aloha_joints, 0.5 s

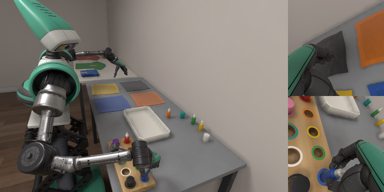R joints -23 52 49 95 90 -88 -67, 327 -542 885, 1 -3 -100, 70 71 -2, 17, tips 15 29 124, 24 61 125, 7 62 126, -10 43 56, -22 42 51. L joints 80 79 -66 120 60 -76 57, 499 324 1014, 1 -1 -100, -97 -26 0, 96, tips 15 12 123, 21 -106 124, 4 -106 125, -13 -107 122, -28 -104 102. Torso joints 256. Base. Camera 103 -945 1446, 40 81 -43, 90 -42 5
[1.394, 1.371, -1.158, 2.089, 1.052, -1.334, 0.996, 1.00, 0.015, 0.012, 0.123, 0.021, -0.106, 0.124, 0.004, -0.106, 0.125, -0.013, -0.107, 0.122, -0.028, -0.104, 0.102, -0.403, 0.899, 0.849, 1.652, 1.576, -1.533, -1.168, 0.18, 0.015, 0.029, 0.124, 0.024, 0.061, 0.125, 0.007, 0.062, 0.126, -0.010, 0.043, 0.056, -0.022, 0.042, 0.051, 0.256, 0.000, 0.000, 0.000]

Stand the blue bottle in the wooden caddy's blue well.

[1.394, 1.369, -1.159, 2.088, 1.051, -1.335, 0.997, 1.00, 0.015, 0.012, 0.123, 0.021, -0.106, 0.124, 0.004, -0.106, 0.125, -0.013, -0.107, 0.122, -0.028, -0.104, 0.102, -0.399, 0.889, 0.827, 1.640, 1.566, -1.515, -1.186, 0.03, 0.016, 0.043, 0.120, 0.022, 0.054, 0.123, 0.006, 0.054, 0.123, -0.011, 0.042, 0.056, -0.021, 0.042, 0.051, 0.256, 0.000, 0.000, 0.000]
